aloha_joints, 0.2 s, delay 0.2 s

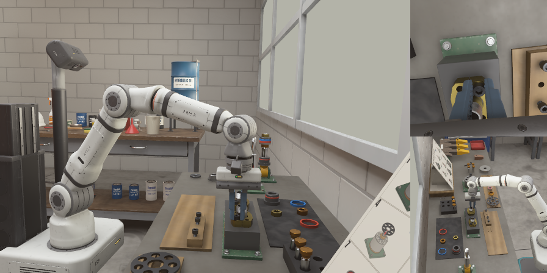R joints 16 29 76 0 75 69, 635 -164 93, 0 0 -100, -100 -8 0, 15. Torso joints 277. Base. Camera 679 -957 397, -16 98 -13, 99 17 2
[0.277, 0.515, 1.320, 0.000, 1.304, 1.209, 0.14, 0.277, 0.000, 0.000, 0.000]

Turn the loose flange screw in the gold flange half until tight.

[0.278, 0.504, 1.338, 0.002, 1.298, 2.119, 0.00, 0.277, 0.000, 0.000, 0.000]
